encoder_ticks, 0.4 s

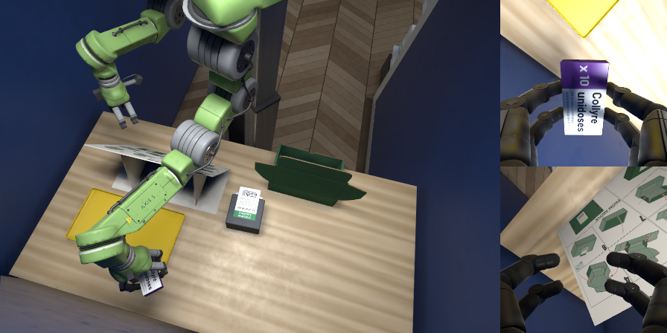R joints -29 -68 92 88 49 -132 -12, 323 -62 271, 12 7 -99, 0 100 7, 50, tips 18 -33 132, 18 33 132, -18 33 132, -18 -33 132. L joints 22 -9 75 40 37 -129 13, 491 409 237, -1 16 -99, -99 15 4, 45, tips 19 31 146, 18 -30 146, -18 -30 146, -18 31 146. Torso joints 831. Base. Camera 334 635 1101, -26 -34 -90, -81 58 2
1718,1278,3098,3051,2603,542,1911,50,18,-33,132,18,33,132,-18,33,132,-18,-33,132,2302,1950,2901,2499,2472,578,2197,45,19,31,146,18,-30,146,-18,-30,146,-18,31,146,831,0,0,2048

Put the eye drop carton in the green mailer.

1717,1278,3098,3051,2602,542,1911,50,18,-34,133,18,32,132,-18,33,131,-18,-33,132,2450,1832,2981,2633,2508,502,1897,30,19,14,142,18,-7,139,-18,-7,139,-18,7,139,831,0,0,2048
